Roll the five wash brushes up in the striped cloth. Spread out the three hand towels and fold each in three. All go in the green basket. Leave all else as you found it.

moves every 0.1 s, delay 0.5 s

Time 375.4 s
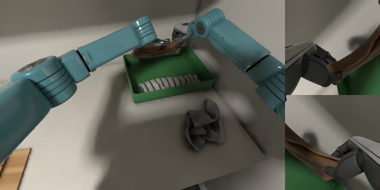C552 R541593393494597525475474593006t516539623i521561625m504561625e582561294 L495593381493597525524526407008t518465624i524442626m505442625e449558298 E500552

R501519510502500501500 L502517509502500500500e510498499
R501517508503500501500 L501516508503500500500e510499498
R500517507 L501516507503501501500
R501517505502500500500 L500517505502501501500
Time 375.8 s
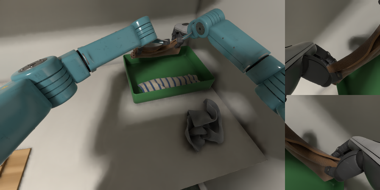C552 R541594394494596526475473593006t516539623i521561625m504561625e581562294 L495594382493596526525527407008t518465624i524442626m505442625e449558298 E500552

R500516504503500500500 L501517503502500501500
R500516502503500501500 L500516502502500500500
R500516501 L501515501502500500500
R500515501502501500500 L499516501502500500500
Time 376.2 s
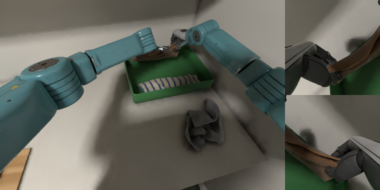C552 R541602398492596529476470592006t516539623i521561625m504561625e577564295 L496602386492595529525530408008t518465624i524442626m505442625e454557297 E500552

R500515501502501500500 L499515501502500501500
R500515501502500500500 L500514500502500501500
R500512500 L501513499
R500511498501500501500 L501511499501500500500
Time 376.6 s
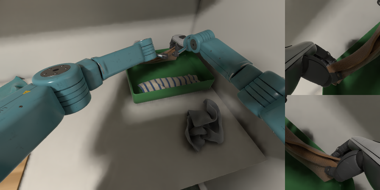C552 R541609400492594532476467591006t516540623i521561625m504561625e574566294 L496609388492595531524533409008t518465624i524442626m505442625e458560295 E500552

R501510497 L501509498
R502509495 L501509495
R502508494 L501509493
R502507492 L501508492
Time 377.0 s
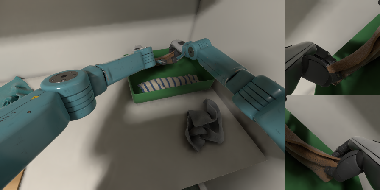C552 R541616400492594534476465591006t516540623i521561625m504561625e571569294 L496616388491594534524535409008t518465624i524442626m505442625e461563293 E500552

R502507492 L502507492
R502506493 L502506492
R502506493 L502506493
R503505492 L502505493
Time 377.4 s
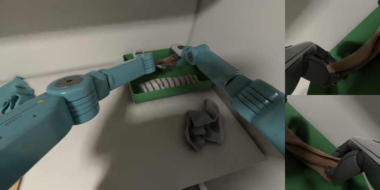C552 R541620399491593535476464590006t516540623i521561625m504561625e572571293 L496620388491593535524536410008t518465624i524442626m505442625e462566292 E500552

R502504492 L502504493
R501502496 L501502495
R500501499
hold
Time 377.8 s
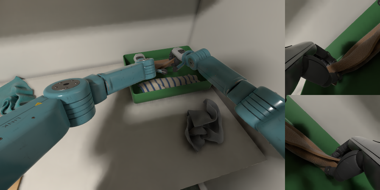C552 R542623396491593535476464590006t516540623i521561625m504561625e576575290 L497623384490593535524536410008t518465624i524442626m505442625e459568292 E500552

hold
Rt502520492 Lt499479492i496515494m500505497
Ri500484494 Lt499481493i496514495m499505498
R500500500499500500500t501514495i500487496m500495498 Lt499486495i497510496m499503498
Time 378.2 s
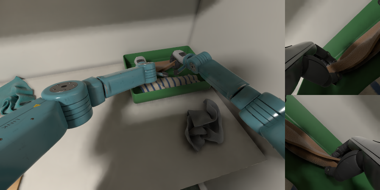C552 R543625393491593535477464590006t516540623i521561625m504561625e579577288 L498625381491593535524536410008t518465624i524442626m505442625e457570292 E500552

Rt500501499i500496498m500499499 L500500500499500500500t499495499i499503498m500499500
Rt499492501i499502499m500502500 Lt499504500i500496499m500495500
Rt499492501i500502499m500501500 Lt499502500i500498499m500498500
R500499499t499489501i500506500m500505501 Lt499507500i500494500m500493501
R500499499499500499500i500504501m500503501 L500499500t499504500i500497500m500496501
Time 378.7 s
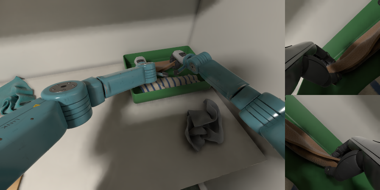C552 R543625393491593534477464590007t516539623i521561625m504561625e579577288 L498625381491593535524536410009t517465624i522441626m504442625e457570292 E500552

Rt500492500i500506500m500506500 L500499499499500500500t499509499i499492499m500492500
R500499500t500498500i500502500m500502500 L500499499t499503500i500499500m500499500
R500498499499500500500t500495500i500506500m500507500 L501497499499500499500t500506500i500495500m500495500
R501496498498500500500t500499500i500503500m500503500 L501496499498500499500t500502500m500497500
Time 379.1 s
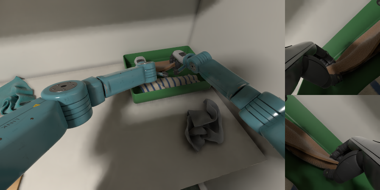C552 R543625393491594534476465591016t515531624i521563625m504563625e579577288 L498625381491594534524535409017t516469625i521437625m504437625e458570292 E500552

R501494498497500499500t500493500i500507500m500508500 L500494498497500499500t500507500i500493500m500492500
R501492498496500499500t500498500i500502500m500502500 L500492498497500499500t500501500i500498500m500498500
R500490498497500499500t500493500i500506500m500506500 L501490498497500499500t500506500i500494500m500494500e495491505
R501490497497500499500t500498500i500502500m500502500 L501490498496500499500t500502500i500498500m500498500
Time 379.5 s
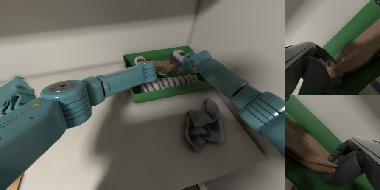C552 R543624393492594533476466591030t515524624i521569625m504568625e579577288 L498624381491594533524534409030t515476624i521431625m504431625e457569292 E500552

R501490497495500499500t500494500i500506500m500506500 L501490497495500499500t500506500i500494500m500494500
R500488498494500499500t500498500i500502500m500502500 L500489498494500499500t501502500i500499500m500499500
R500487499494500498500t500496500i500504500m500504500 L500487498494500498500t501504500i500496500m500496500
R501487498494500498500t500498500i500502500m500502500 L500486498494500498500i500498500m500499500
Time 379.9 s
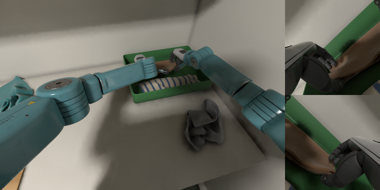C552 R543621392493596529476471592040t515519624i521574625m504575625e580575289 L498622380492595529525530408040t515481624i521426625m504425626e456568293 E500552

R500485497494500499500t500498500i500502500m500502500 L501485498493500498500t500503500i500497500m500497500
R500483497493500498500t500498500i500502500m500502500e499484507 L501484498493500499500e500483505
R500482498493500498500e498482508 L501482497494500498500t500502500e499482505
R501481498494500498500 L500481497494500498500i500499500e499485504
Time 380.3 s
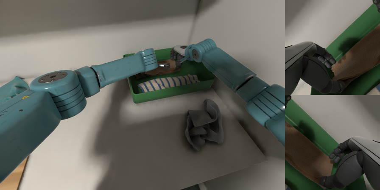C552 R544617390494597523476476594050t515515624i521579625m504579625e581572290 L499618378494597523525524406049t515485624i521421625m504421626e454564295 E500552

R501480497494500499500 L500480497493500498500e501484503
R501480497494500499500 L501481497494500499500e502482503
R501488499496500499500 L501488499496500499500
R500496500
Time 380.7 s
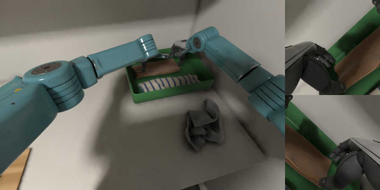C552 R544610389497599513475487596055t515512624i521582625m504582625e580567293 L499610377496599513525513404055t515488624i521418625m504418626e453559296 E500552

L500500500
hold
B499501499
B494505493
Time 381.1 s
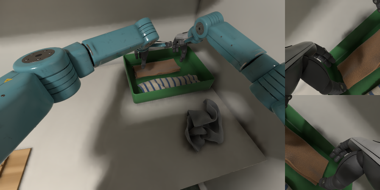C552 R544602387499600504475496597056t515511624i521582625m504583625e579560295 L499602376499600504526504403056t515489624i521418625m504418626e453553298 E500552

B484512481
B473521467
B464529455
B459534447
B455537443
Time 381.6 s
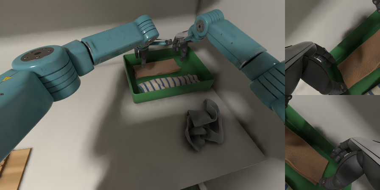C552 R544602387499600504475496597056t515511624i521582625m504583625e578559295 L499602375499600503526503403056t515489624i521418625m504418626e453551298 E500552

B455538443
B457536446
B462531452
R500501501 B470525461
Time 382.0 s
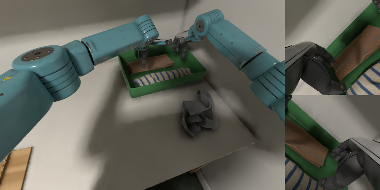C552 R544602387499600504475496597056t515511624i521582625m504583625e578559295 L499602375499600503526503403056t515489624i521418625m504418626e453551298 E500552

B480517473
B490508487
hold
hold
